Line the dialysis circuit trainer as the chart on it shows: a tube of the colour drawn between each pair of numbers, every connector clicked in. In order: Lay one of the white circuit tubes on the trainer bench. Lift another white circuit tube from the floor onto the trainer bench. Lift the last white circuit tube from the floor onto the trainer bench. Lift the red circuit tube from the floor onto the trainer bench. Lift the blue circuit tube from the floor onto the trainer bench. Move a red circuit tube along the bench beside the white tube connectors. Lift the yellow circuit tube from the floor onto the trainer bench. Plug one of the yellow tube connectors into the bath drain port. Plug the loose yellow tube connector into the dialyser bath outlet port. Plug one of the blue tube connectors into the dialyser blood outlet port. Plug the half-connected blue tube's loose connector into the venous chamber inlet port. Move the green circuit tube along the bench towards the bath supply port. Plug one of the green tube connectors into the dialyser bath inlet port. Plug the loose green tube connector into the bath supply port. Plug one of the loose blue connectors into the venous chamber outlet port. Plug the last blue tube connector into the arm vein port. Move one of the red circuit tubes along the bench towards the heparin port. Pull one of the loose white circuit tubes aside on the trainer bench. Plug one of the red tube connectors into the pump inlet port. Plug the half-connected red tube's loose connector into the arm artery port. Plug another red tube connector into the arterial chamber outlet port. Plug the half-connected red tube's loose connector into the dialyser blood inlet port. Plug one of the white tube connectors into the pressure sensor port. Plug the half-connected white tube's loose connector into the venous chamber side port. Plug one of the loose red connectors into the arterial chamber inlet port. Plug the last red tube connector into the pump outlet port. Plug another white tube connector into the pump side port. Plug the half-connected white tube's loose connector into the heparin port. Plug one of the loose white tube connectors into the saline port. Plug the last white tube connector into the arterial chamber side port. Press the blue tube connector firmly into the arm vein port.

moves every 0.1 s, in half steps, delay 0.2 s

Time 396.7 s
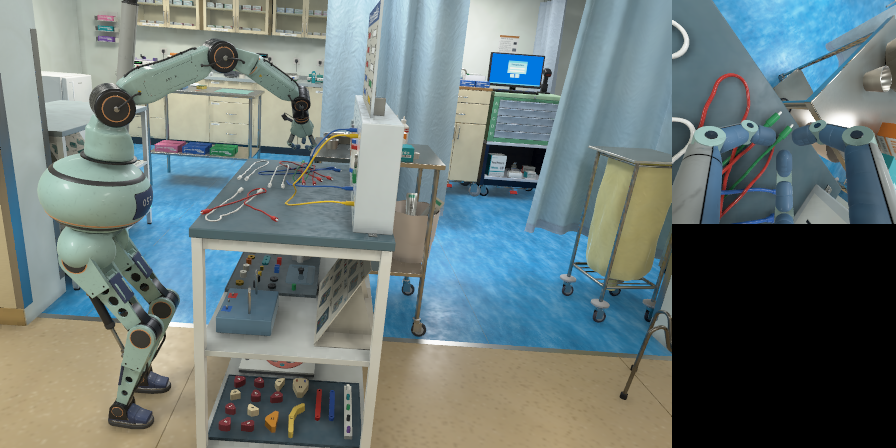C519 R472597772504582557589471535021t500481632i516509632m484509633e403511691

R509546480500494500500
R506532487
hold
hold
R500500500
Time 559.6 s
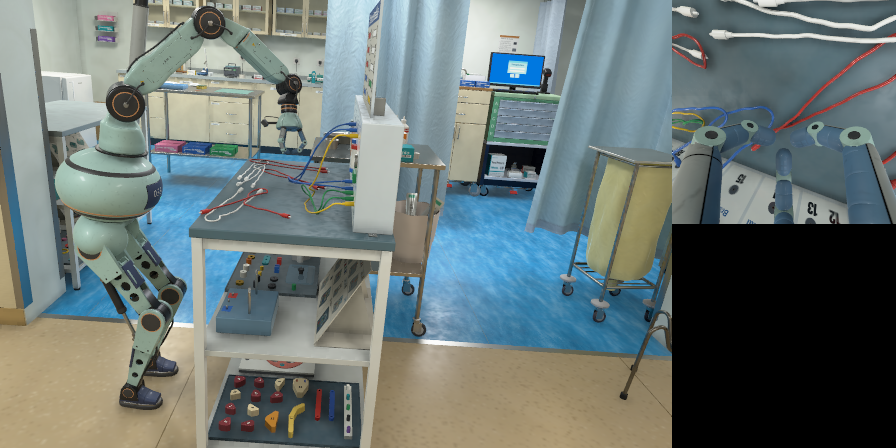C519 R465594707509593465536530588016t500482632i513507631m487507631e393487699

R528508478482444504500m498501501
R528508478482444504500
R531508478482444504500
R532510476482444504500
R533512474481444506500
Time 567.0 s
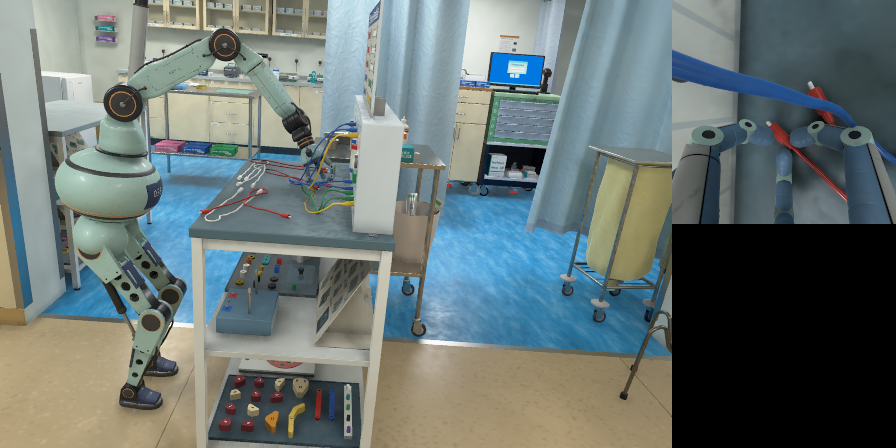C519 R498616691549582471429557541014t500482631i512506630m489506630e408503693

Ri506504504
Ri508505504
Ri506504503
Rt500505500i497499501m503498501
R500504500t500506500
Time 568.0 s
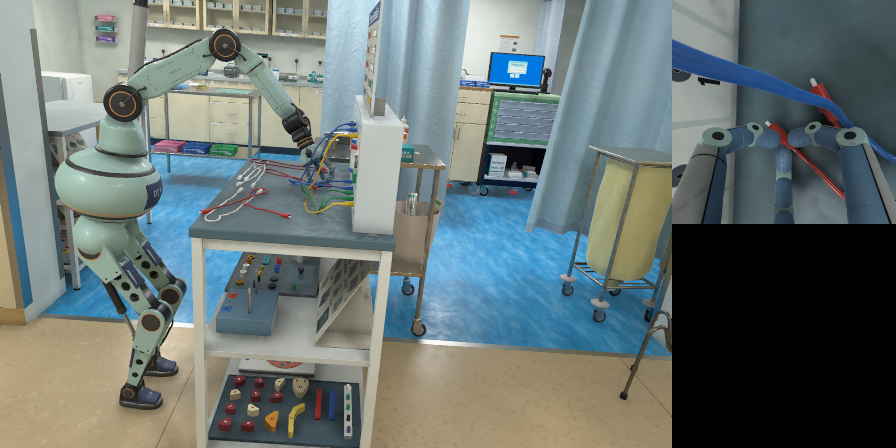C519 R498616691549582471429557541009t500487632i511506633m490506633e408503693

R501508498t500503499i496499497m504498497
R503506500t500505498i495499496m505498496
R503498500m505498497
R500490500i495498496
R500478503i494497496m506497496
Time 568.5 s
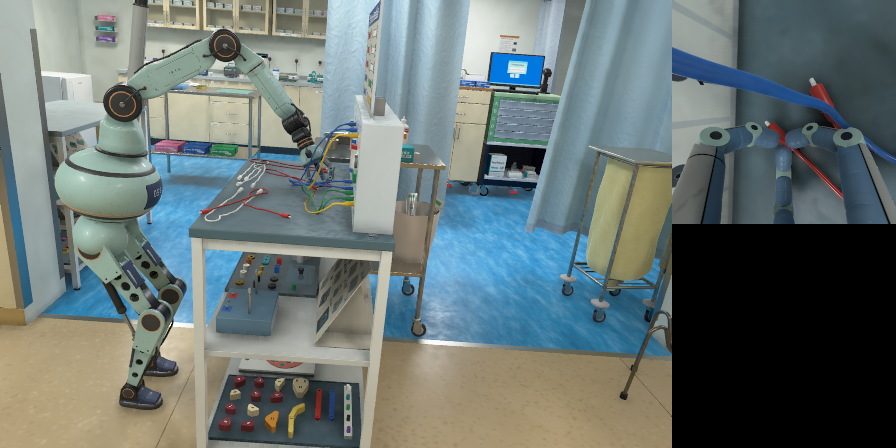C519 R498616691549582471429557541008t500487631i510505633m490505633e408503693

R501468506t500503499i493497495m507496495
R500464510t500503499i492496495m508496495
R499462512t500504498i491496494m508496494
R499468512t500504498m509495493
R499478512t500504498i490495493m510495493
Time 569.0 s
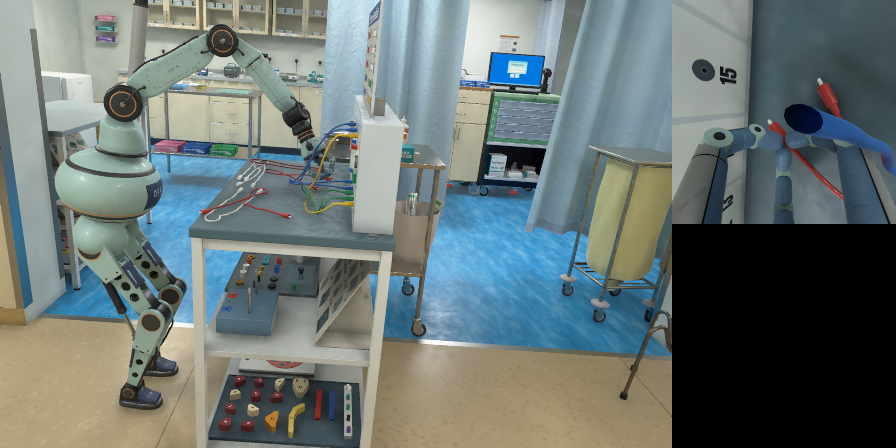C519 R498608693549582471429557541005t500490630i510505633m490505633e405498693

Rt500505498i489494492m511495492
R500498503i488495492m512495492
Rt500504499i487495491m513495491
Rt500504498i486494490m514494490
Rt500505498i486494489m514494489
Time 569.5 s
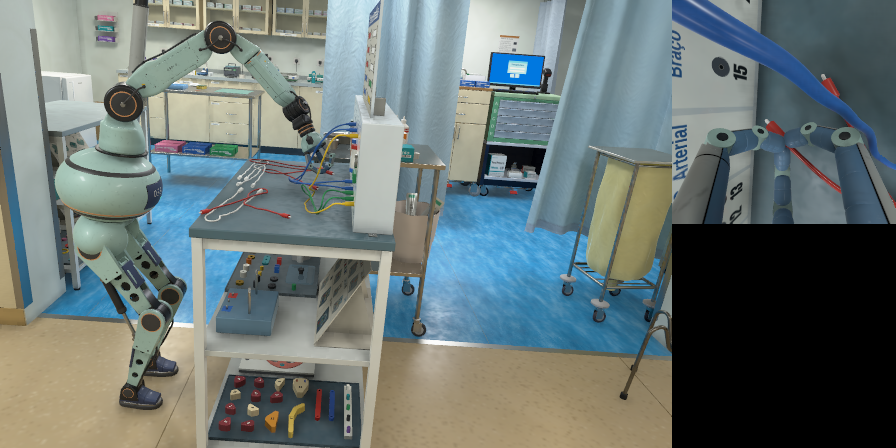C519 R498605694549582471429557541002t500493629i510503633m491503633e404497694

R500496500
R500484500
R499468504497500500500
R496454512492496501500
R491442523485490504500
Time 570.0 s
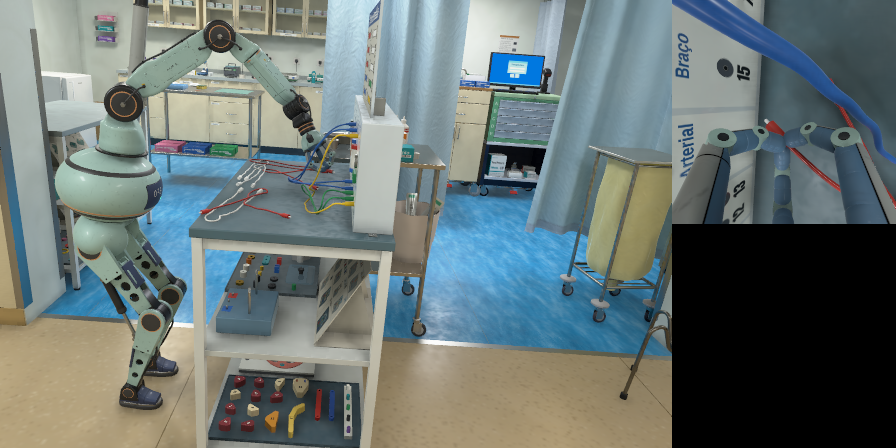C519 R498602695549582470429557541002t500493629i509503633m491503633e402496694

R488440534473484508500
R487444542463480508500
R485454548457478509500
R485466553456478510500
R488480558455476512500
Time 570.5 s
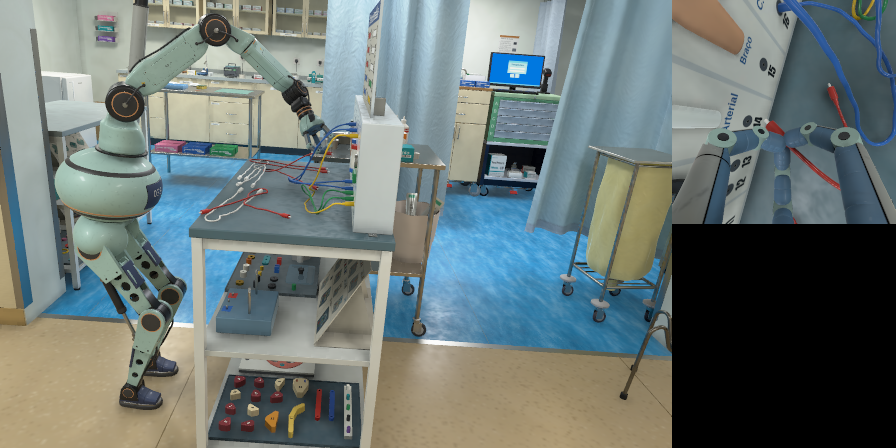C519 R495587703550575457421560514002t500493629i509503633m491503633e397492701

R492494560455476512500
R499506560455476512500
R508520557455476512500
R522532552456476510500
R534538542460476508500
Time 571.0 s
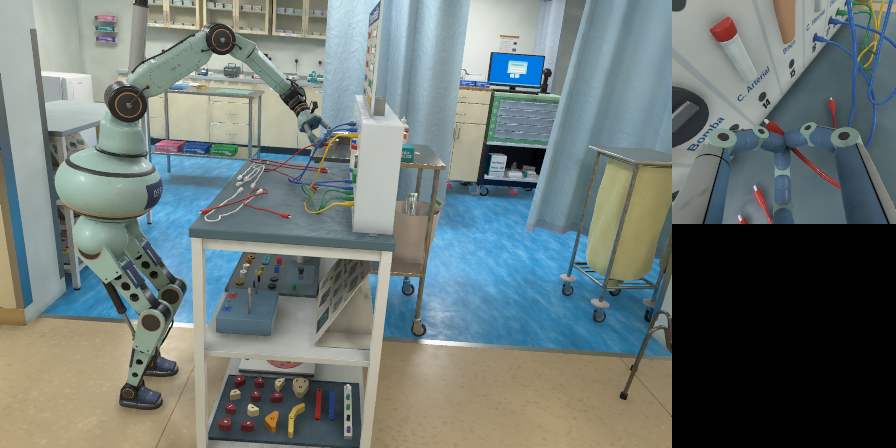C519 R494585719554559440417548471002t500493629i509503633m491503633e399502715

R545540530465480507500
R548536519472484505500
R545526510483490503500
R537516504
R526510501
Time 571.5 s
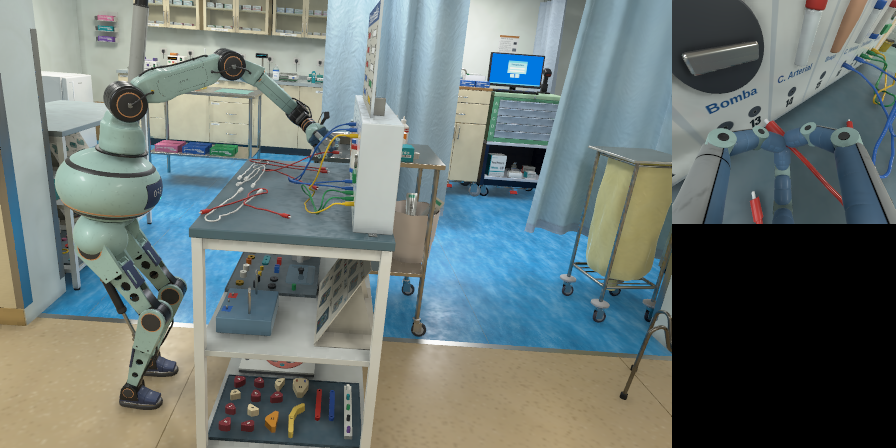C519 R505594726561545434421530447002t500493629i509503633m491503633e405523723

R516506499
hold
hold
hold
R503504500
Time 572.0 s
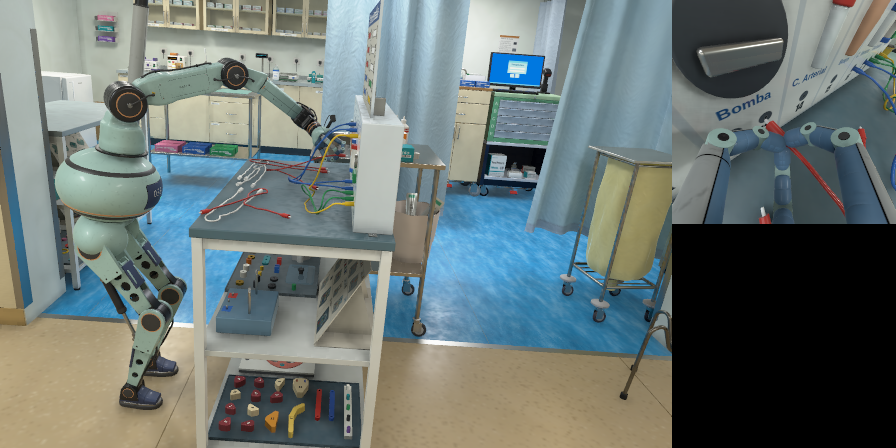C519 R509596726561545435421530447002t500493629i509503633m491503633e407527723

R504508498
R503510495
R505512493500502500500
R506514492500504500500
R507512493500504500500
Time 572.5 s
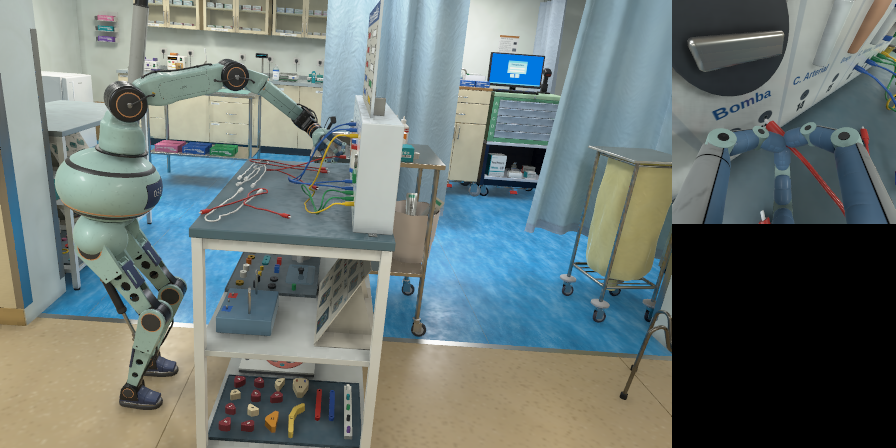C519 R510598725561545434421531447002t500493629i509503633m491503633e408529723

R509510494500504500500
R511508495
R511506498
R511502498
R510498500500500500500
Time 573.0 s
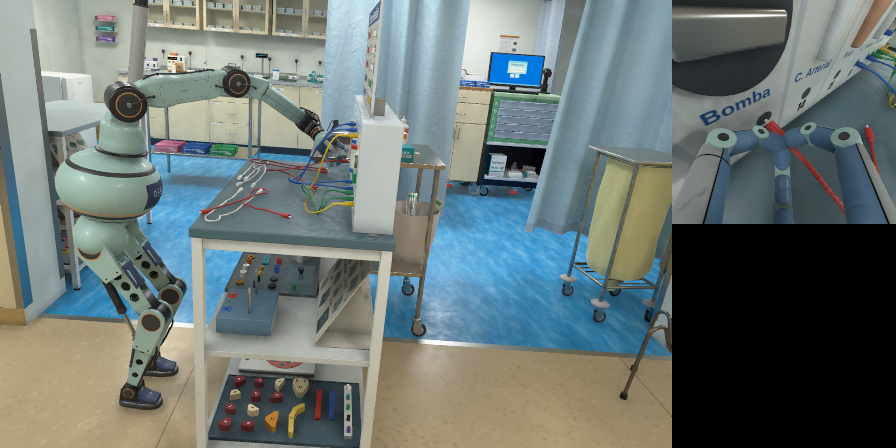C519 R512600724559545433419530449002t500493629i509503633m491503633e409535723

R508500499
hold
hold
hold
R508502499499494494500
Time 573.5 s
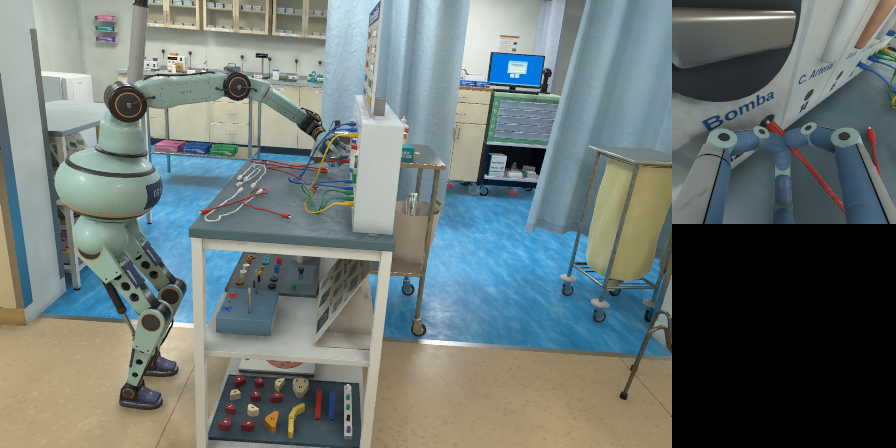C519 R513600724559545433419530450002t500494629i509504633m491504633e410537723

R511504498500490490500
R514504498500490490500
R518502498500492493500
R518500498501494496500
R518500498501496498500
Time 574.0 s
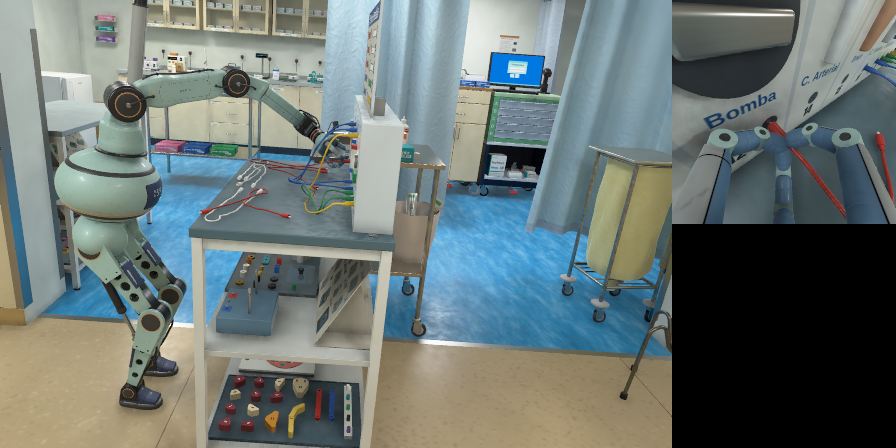C519 R515600724566540436425535444002t500495629i509505633m491505633e409534722

hold
hold
R508502499t500503498i485491489m515491489
R503502500
R498502499
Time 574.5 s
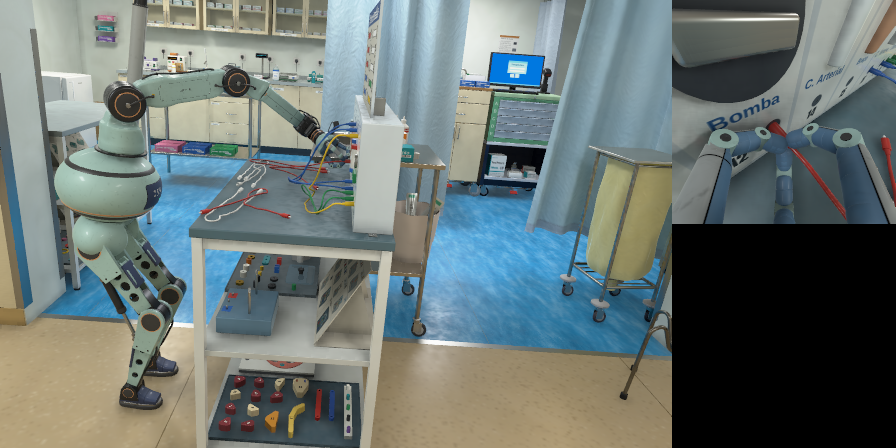C519 R515600724567540437426536444002t500495629i510506633m491505633e410533722

R498502499
hold
R500500500
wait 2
Rt500504498i487494489m513494489
Rt500498500i494498494m505499494
R503500500t500491503i503503498m496504498
Rt500488503i507505499m493506499
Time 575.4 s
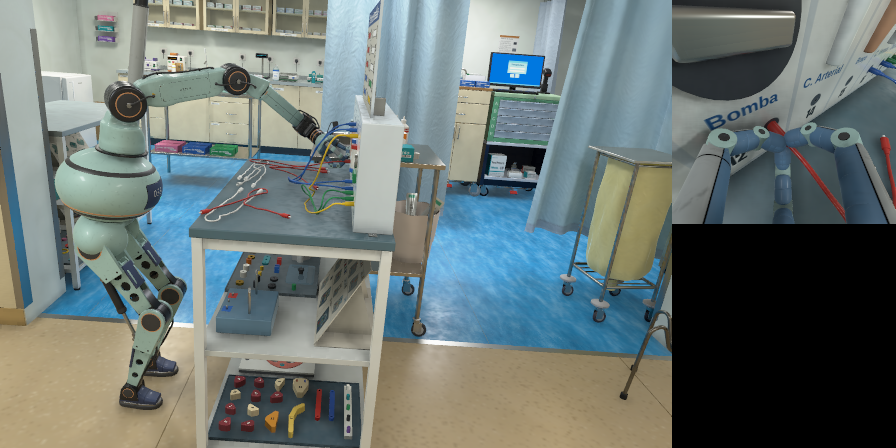C519 R515600724567540438426536443002t500494629i509504634m491504634e409532722

Rt500488504i507506500m493506500
R500502500
Rt500494502m498501500
Rt500494502
Ri500499500
